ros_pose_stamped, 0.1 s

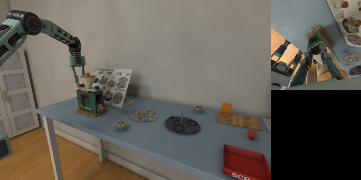R 584 68 190, -12 -22 -97, 88 -47 0, 25. Base. Camera -80 -693 373, 86 45 -25, 46 -89 -2
pose: {position: {x: 0.5840, y: 0.0680, z: 0.1896}, orientation: {x: 0.849, y: 0.513, z: -0.110, w: 0.065}}
gripper: {position: 0.0251}
base: {forward: 0.0000, left: 0.0000, turn_left: 0.000}

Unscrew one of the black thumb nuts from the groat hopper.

pose: {position: {x: 0.5811, y: 0.0678, z: 0.1896}, orientation: {x: 0.695, y: 0.708, z: -0.088, w: 0.090}}
gripper: {position: 0.0174}
base: {forward: 0.0000, left: -0.0001, turn_left: 0.000}
